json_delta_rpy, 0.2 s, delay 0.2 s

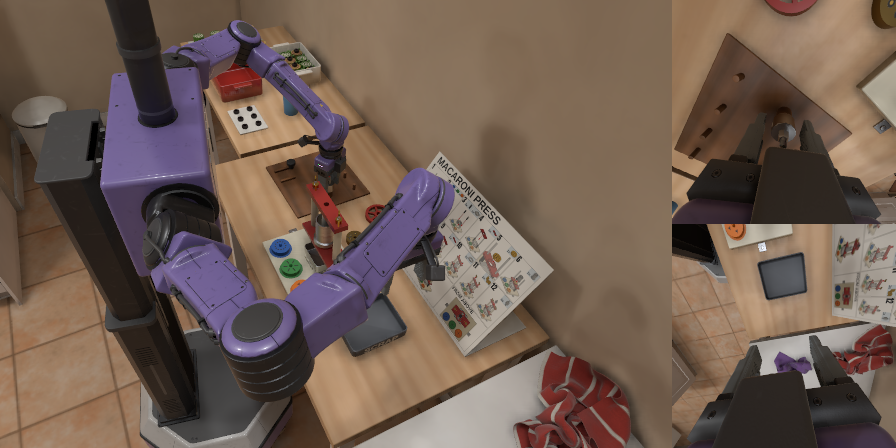R 439 -300 1108, -1 0 -100, 98 21 -1, 70. L 445 258 834, 0 0 -100, -75 -66 0, 50. Base. Camera 159 -769 1825, 20 64 -74, 97 -24 5

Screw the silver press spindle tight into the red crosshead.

{"left": {"grip": 0.00}}
